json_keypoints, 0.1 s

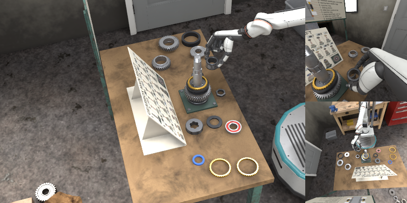R 680 -140 144, 50 28 -82, 49 -87 0, 34, tips 21 27 176, 22 101 178, 9 64 89, -14 61 79, -31 60 72. Camera 1065 1255 1510, -4 -66 -75, -98 15 -9
{"arm": {"points": [619.0, -173.4, 241.5, 666.4, -116.3, 143.5, 692.7, -163.2, 143.6], "thumb": [20.7, 27.4, 176.5], "index": [21.6, 100.7, 178.3], "middle": [8.9, 64.2, 89.3], "ring": [-14.4, 60.6, 79.4], "little": [-31.2, 59.6, 72.1]}}

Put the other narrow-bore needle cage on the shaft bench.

{"arm": {"points": [610.1, -180.4, 190.7, 661.6, -131.9, 91.9, 679.4, -165.7, 92.0], "thumb": [24.3, 60.3, 168.8], "index": [25.8, 66.4, 168.1], "middle": [8.9, 64.3, 89.3], "ring": [-14.7, 60.6, 79.6], "little": [-30.6, 59.5, 72.2]}}
